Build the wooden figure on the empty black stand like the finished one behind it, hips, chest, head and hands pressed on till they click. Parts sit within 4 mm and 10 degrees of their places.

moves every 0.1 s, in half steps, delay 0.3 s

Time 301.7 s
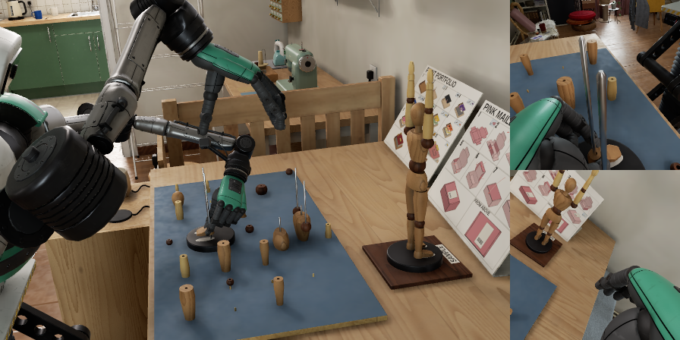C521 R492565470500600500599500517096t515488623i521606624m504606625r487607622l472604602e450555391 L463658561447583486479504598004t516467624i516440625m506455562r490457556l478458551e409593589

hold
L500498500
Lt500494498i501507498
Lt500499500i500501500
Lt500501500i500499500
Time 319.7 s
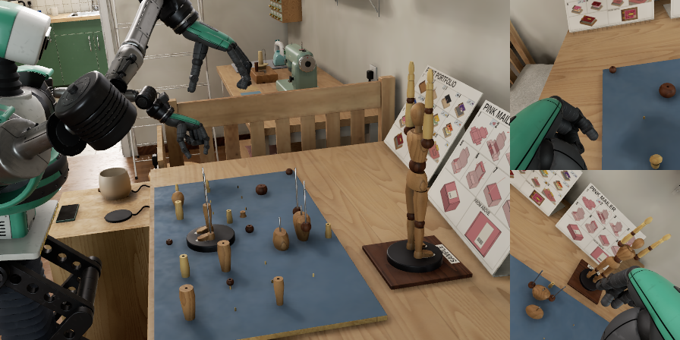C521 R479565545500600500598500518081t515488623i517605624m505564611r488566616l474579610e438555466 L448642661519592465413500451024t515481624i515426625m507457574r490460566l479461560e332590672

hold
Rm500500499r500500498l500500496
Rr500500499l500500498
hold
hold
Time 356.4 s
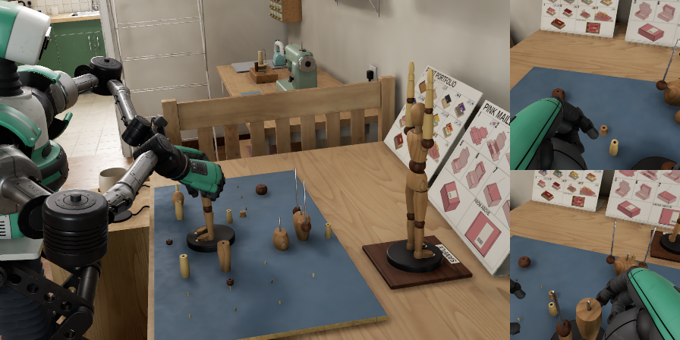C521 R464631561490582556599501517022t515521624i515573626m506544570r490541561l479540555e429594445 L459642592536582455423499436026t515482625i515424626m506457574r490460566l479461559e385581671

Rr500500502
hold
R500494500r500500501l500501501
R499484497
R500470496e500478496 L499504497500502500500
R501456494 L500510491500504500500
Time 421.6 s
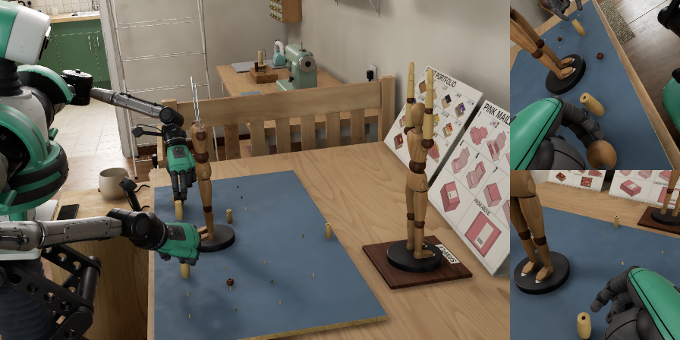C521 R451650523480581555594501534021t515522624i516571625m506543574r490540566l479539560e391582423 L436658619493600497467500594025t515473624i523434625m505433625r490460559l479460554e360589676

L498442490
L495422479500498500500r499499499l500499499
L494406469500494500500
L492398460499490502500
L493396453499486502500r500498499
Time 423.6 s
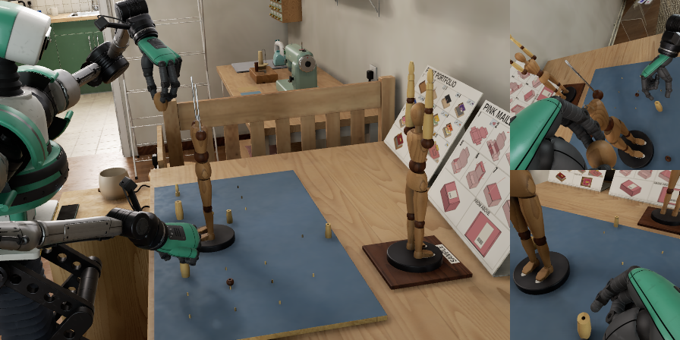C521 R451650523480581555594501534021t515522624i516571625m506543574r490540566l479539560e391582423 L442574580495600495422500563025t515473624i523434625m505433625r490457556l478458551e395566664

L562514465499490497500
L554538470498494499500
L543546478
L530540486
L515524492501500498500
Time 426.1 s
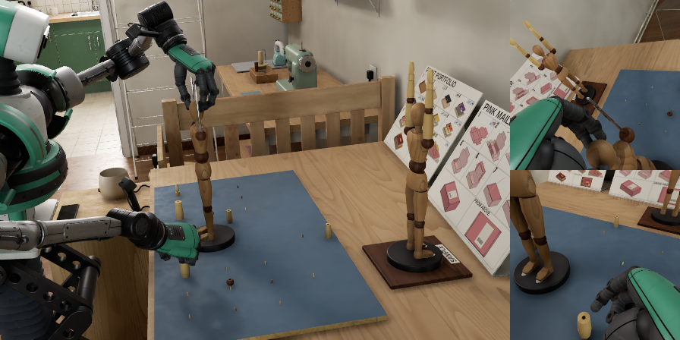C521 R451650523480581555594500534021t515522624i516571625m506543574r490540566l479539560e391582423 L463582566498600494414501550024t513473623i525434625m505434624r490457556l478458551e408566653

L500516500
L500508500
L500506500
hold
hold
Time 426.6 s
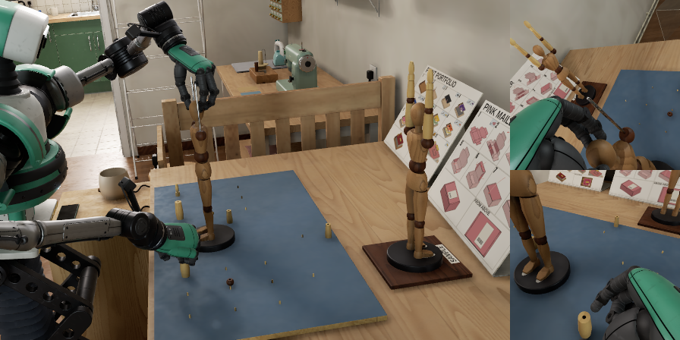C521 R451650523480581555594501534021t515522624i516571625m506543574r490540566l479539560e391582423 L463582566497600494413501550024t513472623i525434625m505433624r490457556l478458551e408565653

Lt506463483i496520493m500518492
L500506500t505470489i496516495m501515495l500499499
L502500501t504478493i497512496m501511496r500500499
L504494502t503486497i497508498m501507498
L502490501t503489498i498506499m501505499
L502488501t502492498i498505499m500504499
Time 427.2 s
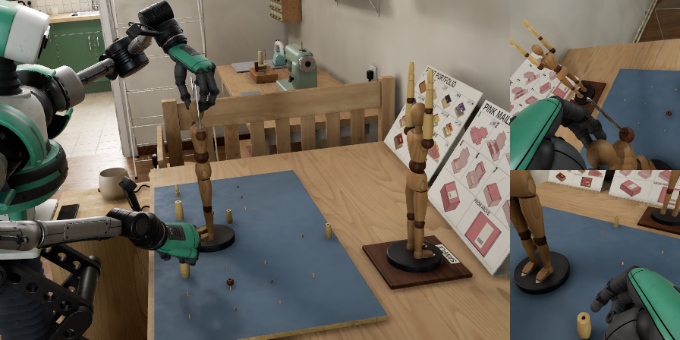C521 R451650523480581555594501534021t515522624i516571625m506543574r490540566l479539560e391582423 L463581566496600494414500550024t513473624i525434625m505433625r490457556l478458550e408565653

Lt502493498i499504499m500503499l500501501
Lt501495499m500502499r500500501l501501501
Lt500497500i500502500r500501502l501501502
Lt500498500m501500500r500501503l501501502
Lt500498500i500501500r500501503l501501503
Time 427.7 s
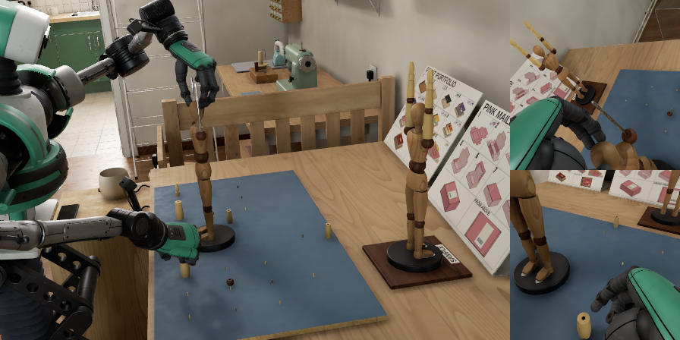C521 R451650523480581555594501534021t515522624i516571625m506543574r490540566l479539560e391582423 L463580567496600494414500550023t515473624i524434625m506434625r490457555l478458551e408564652

Lt499499499r500501503
R499500502 Lt500499500
R503506508 Lr500500499l500500499
R508514515 Lt500500501i500499500
R509528518 Lt500501500m500499500
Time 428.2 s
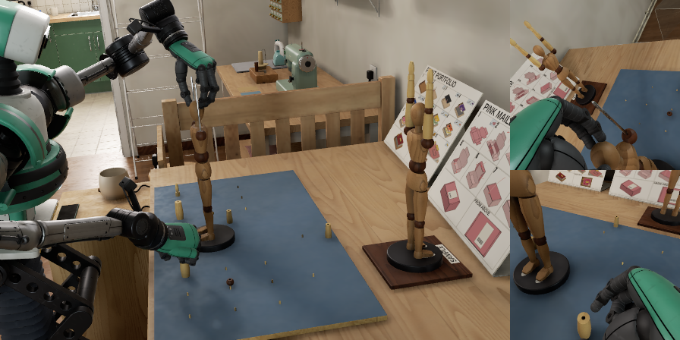C521 R451650523480581555594501534021t515522624i516571625m506543574r490540566l479539560e391582423 L463580567496600494414500550025t514474624i524434626m507434625r490458560l479460554e408564652

R506536519t500502500i499499500 L500500500t500502500i500498500m500497500
R503536511t500504500i499497500 L499490502t500503500i500497500m500496500
R502526505t500504500 L501476503t500506500i500493500m500494500r500500501l500500501
R500514500t500504500i500497500 L503456504t501507500i500492500m500493500r500502503l500501504
Rt500503500i500496500 L503442506t501501500i500498500m500499500r500503504
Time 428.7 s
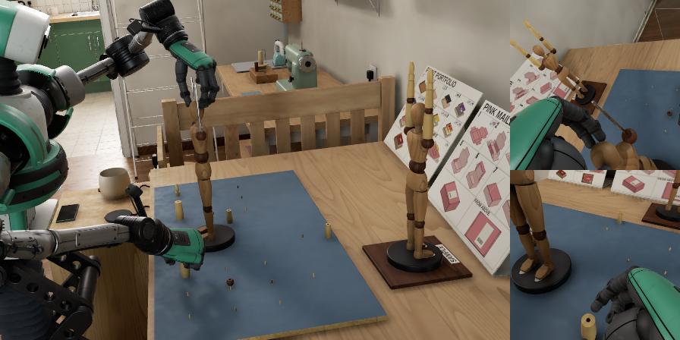C521 R453656527479581555594501534019t515523624i515571625m506543574r490540566l479539560e397588424 L463579567496600494414499550029t514475624i524432626m507431625r490458558l478460553e408564652

Rt500503500 L503428511497498501500l500500502
Rt500503500i500496500 L502428517494496503500r500500502l500500502
R500498500t500503500i500496500 L499440527491496504500t500499500r500500502
R500496500t500503500 L498462538490496506500
R500488500t499503500i500496500 L497496548487498507500m500499501r500500502l501500502
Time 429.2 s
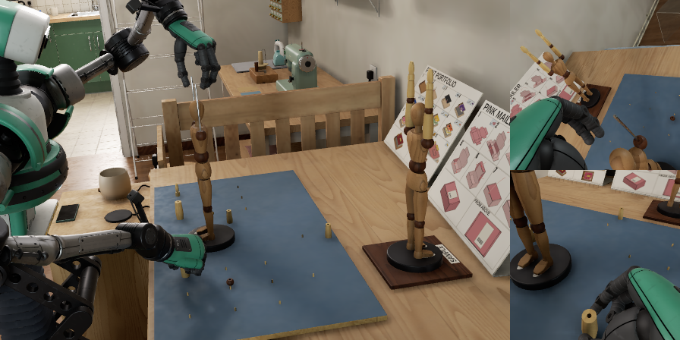C521 R453658527480581555594501534011t515528624i515566625m506543574r490540566l479539560e397589425 L464565569495600492413500549035t515478624i524428626m507428625r490461562l478460556e409559649

R500476500t500503500i501496500 L494532554485500508500
R501452503t500504500 L492568559482500509500e457554561
R503428504t501503499r500500499l500500499 L490590558484502509500r500499501
R504404505t501508497i501493497m500500497r500500497l500500498 L487606554484502509500
R508392506t501512496i501488496l501500497 L486608547485502508500r500499501
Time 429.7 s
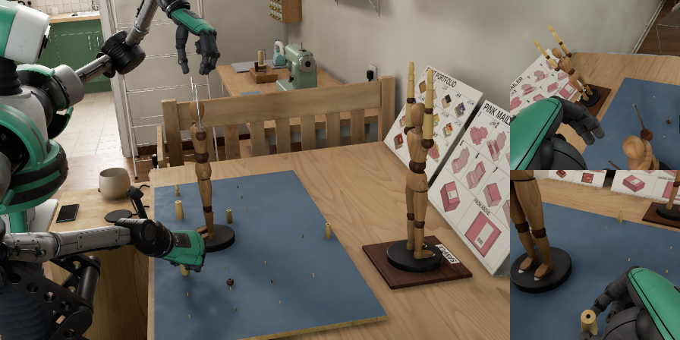C521 R453653527480581555594501534007t515531624i516562626m506543574r490540566l479539560e396587424 L463566580489598480412500548035t515478624i524428626m507428626r490461565l479461559e402565658

R510388512500500500500m500500497r500500497 L487612541486502509500
R510386515m500500497r500500497l501501497 L488612536486502509500
R512386515m500500497r500500497 L487614534486500509500e438540528
R514388516m500500497r500500497l500500498 L483614532487500507500e438532524
R515388519500502500500m500500497r500500497l500500498 L480614530487500507500e441528518
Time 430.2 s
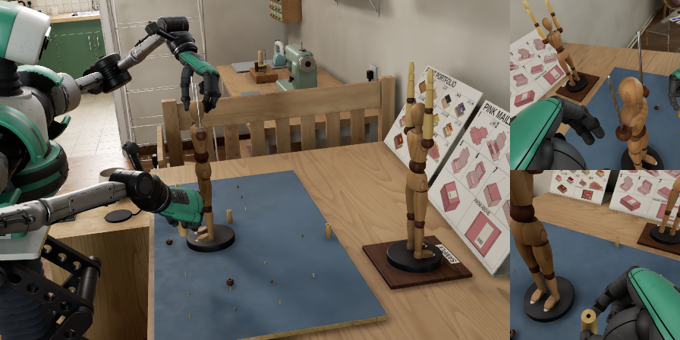C521 R454627529480582554594501534005t515532624i515561625m506544571r490540563l479539557e393582423 L459594591482593468413500549035t515478624i524428626m507428626r490460566l479460559e388582670

R516388522 L478614529487502507500
R515388524m500500497r500501497l500501498e560500523 L472614528489500508500
R515390524502502501500e566496530 L466612525490500506500
R516390526500504500500t502512497m500500497l500501498 L460608524490500506500
R514392530500506500500 L454604523490500506500
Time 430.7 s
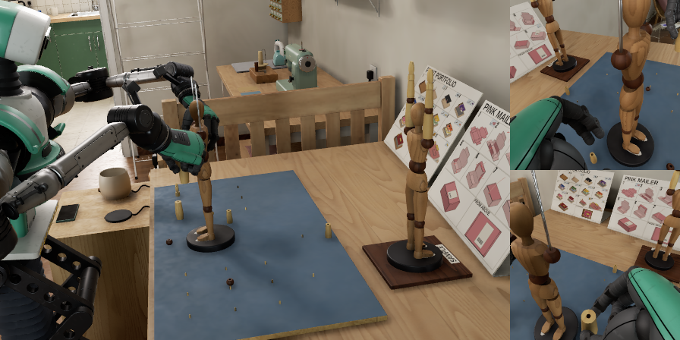C521 R458599533480582554594501533005t515532624i515561625m507544567r490540559l479540553e404583427 L454622598476587458413500550035t515478624i524428626m507428626r490460566l479460559e373589674

R512392533501508498500m500501498r500501499l500501499 L449592523491500504500
R513392536501508498500 L451576519494500503500
R512394542500510500500 L461552513496502503500
R511402549500512500500t501511497r499501499 L473532508
R511424556500514500500 L486514504497500501500
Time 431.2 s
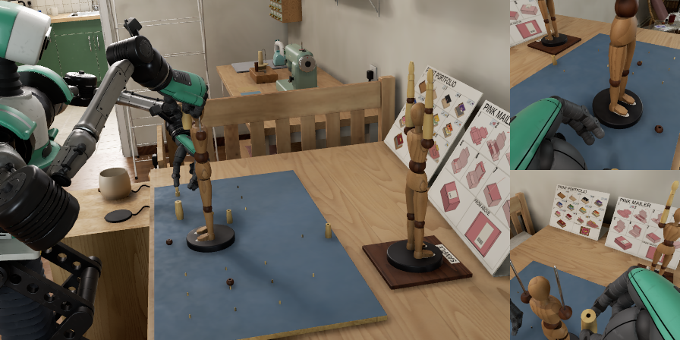C521 R461572541484582555596500528005t516532624i515561625m507545563r490542557l478541551e423580438 L443646603472582451413500550035t515478624i524428626m507428626r490460566l479460559e361591676

R511448556500514500500
R510474546 L500500500500500500500
R506492531501504498500
R503502515
hold
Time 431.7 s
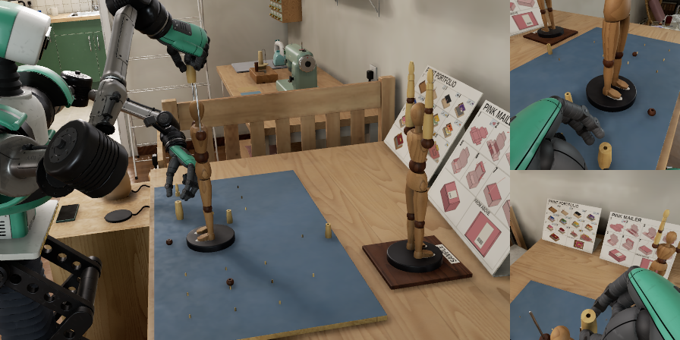C521 R464555554489582556598501519006t516532624i515561625m507545563r490542556l478541551e436569455 L439651605471581449413500550035t515478624i524428626m507428626r490460566l479460559e359590676

hold
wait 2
Lt500501500i499498500m500501499
Lt500508501i498490501m499509495
Lt500520501i496478501m498525477
Lt500529499i494473499m499526462
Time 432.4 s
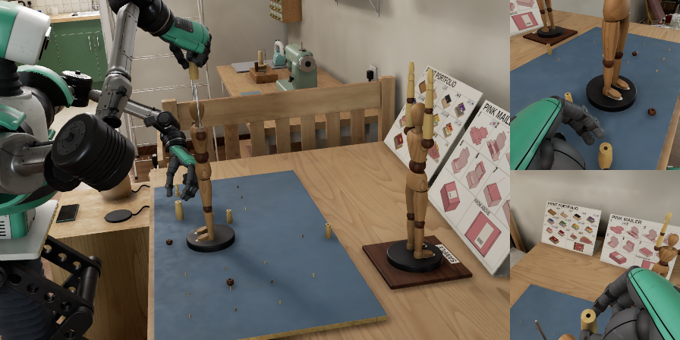C521 R465555556490582556598500518006t516532624i515561625m507545563r490542556l478541551e437569456 L439651605471581450413500550035t515478624i524428626m507428626r490460566l479460559e359590676

Lt500527498i494476497m501517460
Li495487497m501506474
Lm501502489
Lm500501494
Lm500500495
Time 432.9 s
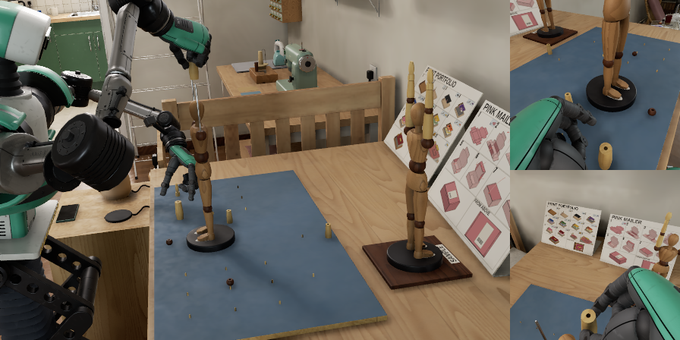C521 R465555556490582556598500518006t516532624i515561625m507545563r490542556l478541551e437569456 L439651605471581450413500550067t515508624i517397625m506455584r490460566l479460559e359590676

R500502500502502501500 Lt500490501i499505501
R501506498504502500500 L499500497t500485501i499510501
R501512498506500501500 L501502494t500485501i500511501
R499514497 L501504489t500488500i500513500
R498518499e493506487 L504508488t500487500i500513500
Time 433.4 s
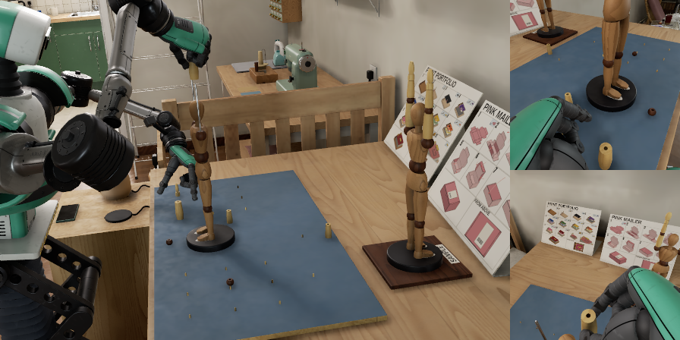C521 R465555556490582557598500517006t516532624i515561625m507545563r490542556l478541551e437569456 L439651605471581450413500550065t515507624i515398625m506456574r490460566l479460559e359590676

R500518500 L502514488t500486500i500513500
R499528502 L502518488t500487500i500513500
R500542500 L503518490t500495500
R500562500 L503518495t500498500i500504500
R501578498 L502516496t500502500i500501500
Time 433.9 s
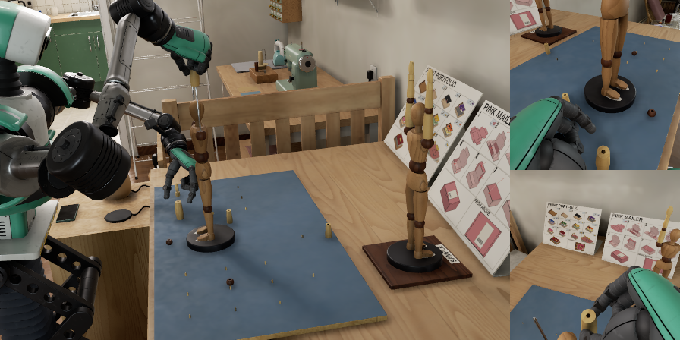C521 R465560555489580559598500518006t516532624i515561625m507545563r490542556l478541551e435572453 L439653602471581450414500550034t515486624i515418625m506456574r490460566l479460559e361592676

R498584499 L499514497t500498500i500504500
R498576499 L500512500t500496500
R498558499 L499510502
R500538500 L500506500t500499500
R500520500 L500504500t500496500i500504500
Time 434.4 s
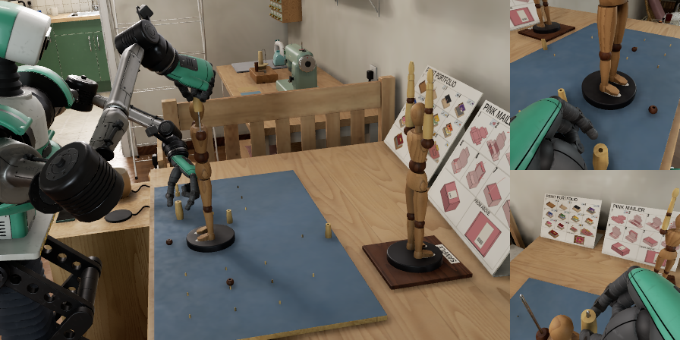C521 R465577555489580559598500518006t516532624i515561625m507545563r490542556l478541551e432580447 L440657601471581450413500550026t515482624i515426625m506456574r490460566l479460559e362594675

Lt500496500i500504500
Lt500495500i500504500
Lt500496499i500503499
Rt500506498i501494498 Lt501492498i501508498m500500498r500500498l500500498
Rt501500500i500499500 Lt500496500i500504500m500500501r499500500l500500501
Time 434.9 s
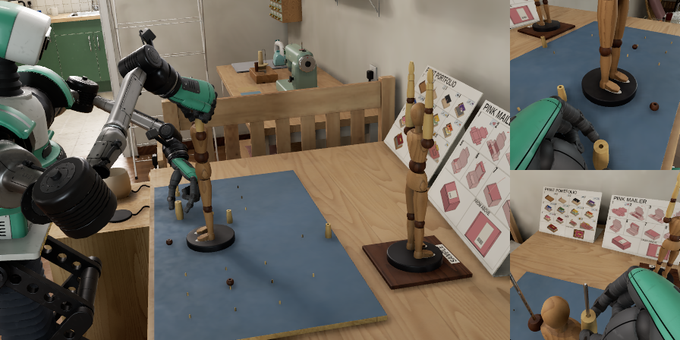C521 R465584555489580559598500518006t516532624i515561625m507545563r490542556l478541551e431582446 L440659601471581450413500550018t515476625i515430625m506457574r490460566l479460559e363595675

Rt500499500i500501500 Li499501501m500500501
Rt500498500i500502500 Lt499500501i499500501r500500501
Rt500498500i500502500 Lt500497500i500503500
Rt500497500i500503500 Lt500496500i501505500
Rt500496500i500504500m500498503r500500503l500499502 Lt500496500
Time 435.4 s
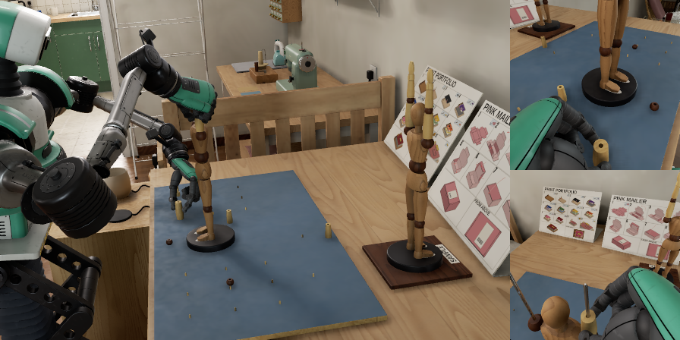C521 R465584555489580559598500518008t516530624i515563625m507545563r490542556l478541551e431582446 L440659601471581450413500550010t515470624i515435625m506457574r490460566l479460560e363594675

Rm500497505r500499504l501498505 Lt500499500i500501500
Rm500499509r501497504l500499504 Lt500494498i500506498m500500499r500500499l500500499
Ri500501500m500500506r500499505 Lt501489496i501510496m500500497r500500497l500500497
Rm500500503l500500502 Lt501488496i502512496l501500497
Rm500500502r500500504 L498498499499500502500t501487496i502512496m500500497r500500497
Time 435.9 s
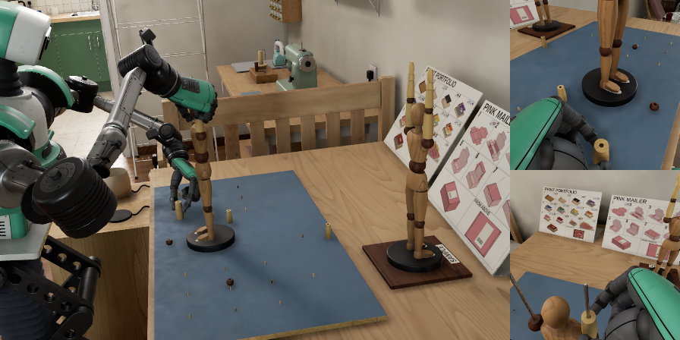C521 R465584555489580559598500518014t516526624i515567625m507542568r490541560l478540555e431582446 L440659601471581450413500550007t515469625i516437626m506457574r490460566l479460560e363594675

Rm500500502r500500502 Lm500500497r500500497l501499498
Rr500500502l501500502 Lm500500497l500500498
Rr500500502 Lm500500497r500500497l500500498
Rm499501501 Lm500500497r500500497l500500498
R501496489t500499500l500500501 L500490500
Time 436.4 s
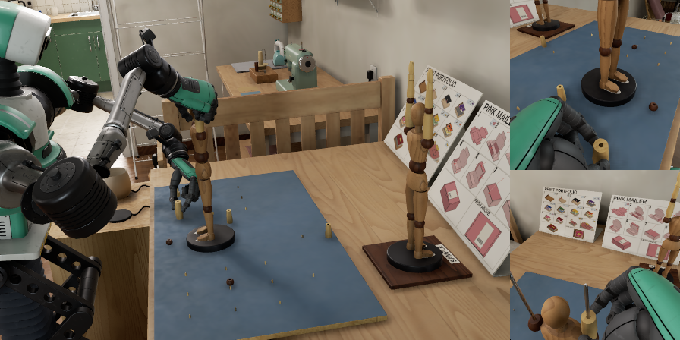C521 R465584555489580559598500518014t516526624i515568625m507543573r490541565l478540558e431582446 L440659601470581449413500550005t515468624i516438625m506456569r490460561l479460555e363594675

R503494477l500499501 L500476500m500500497r500499497l500499498
R507490465 L500458500501496498500
R507490461498500499500t499500500 L499442497500494500500m500500497l500499498
R507500456495500497500t500505499i500495499r500500499l501500499 L502420496500488500500
R507518456490500497500t499500500i499500500r500500499l501500500 L505400496500484500500m500499498r499499499
R510550455486498497500t500504499i500496499 L504388493500480500500
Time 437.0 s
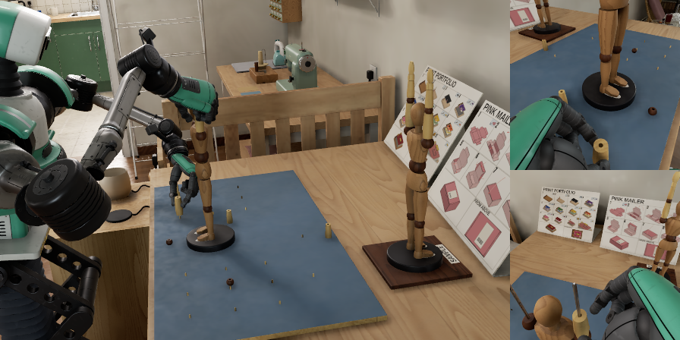C521 R466583551489580559598500518016t515525624i516568625m506543574r490540566l478539559e427582442 L440653601472581449413500549005t515468624i516438625m506456565r491459557l479459553e361592676

R514578453483498498500t500498501i500502501m500500501r500500501l500500501 L506384489500480500500
R515596454481498497500i500501500 L507386486500480500500
R513604457480496496500 L511386483499478502500t502488497r500498499l500499499
R513608459480496496500 L512386481499478502500
R512608461480496496500 L515386481500478500500
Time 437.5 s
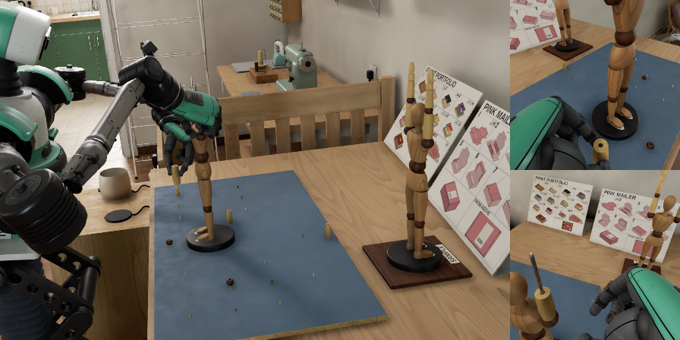C521 R469594539491586550598500518013t515527624i516567625m506543574r490540566l479539559e418585435 L441627599480582446406500535006t515468624i516438625m507455563r490458556l478459552e355584676

R513608462480496496500r500500499 L517386480500478500500e538488502
R513608462480496496500 L517386480500478500500
R514608460480496496500 L518386478500478500500
R515606458479494493500e486508493 L522390475499478502500
R513606457479492493500 L524390472499478502500
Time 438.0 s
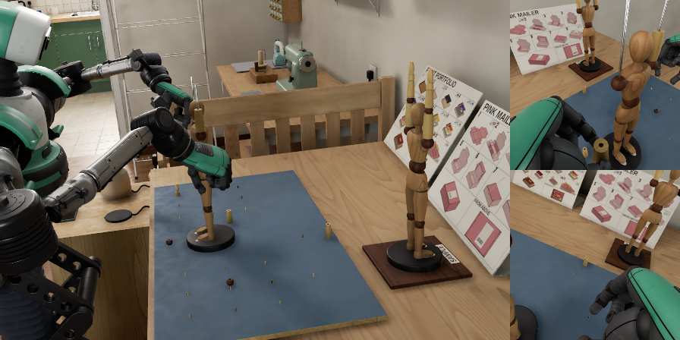C521 R472621529492594534598500522015t515525625i515568625m506543574r490540566l479539560e411589431 L445598594490582444401500516006t516467624i516438625m507455563r490457555l478458551e362582676

R512604456480490494500 L527390471500480500500
R508596459482490495500 L528392468501480498500
R506582463487490495500 L532398465501480498500
R502558474491492495500 L535420460500482500500
R500538482495494497500 L535444460500484500500e557454460
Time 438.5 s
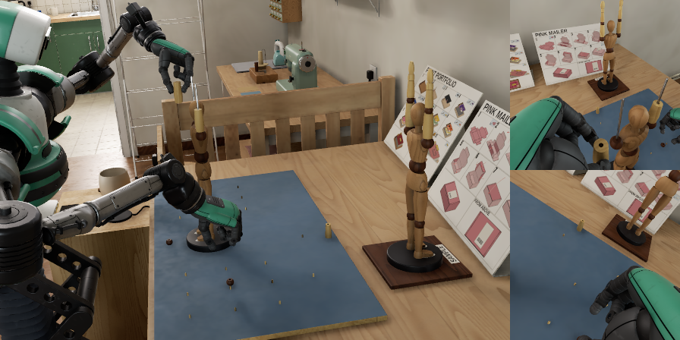C521 R476649518495598517596500529015t515525625i515568625m506543574r490540566l479539560e409592430 L452571588500582443400499498006t516467624i516438625m507455563r490457555l478458551e383575671

L529472466500490500500
R501504498 L520492475498492499500
L509504487498496499500
hold
hold
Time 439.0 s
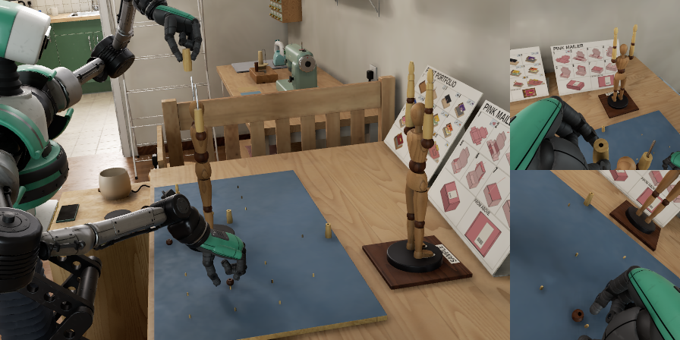C521 R477660512497599511594499534015t515525625i515568625m506543574r490540566l479539560e408593429 L460555579508583445401499485006t516467624i516438625m507455563r490457555l478458551e397566662

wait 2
Rt500499500i499502501
Rt500491502i499509502
Rt500481502i499523502
Rt500470500i499531499 L500498500
Rt500471497i500525497
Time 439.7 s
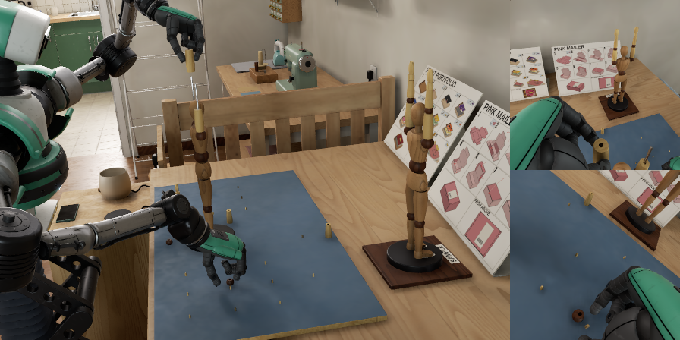C521 R477660512497599511594499534016t515525625i515569626m506543574r490540566l479539560e408593429 L461556577509582444401499484006t516467624i516438625m507455563r490457555l478458551e397566662

Rt500480496i501515496
Rt500490497i501507498
hold
hold
hold
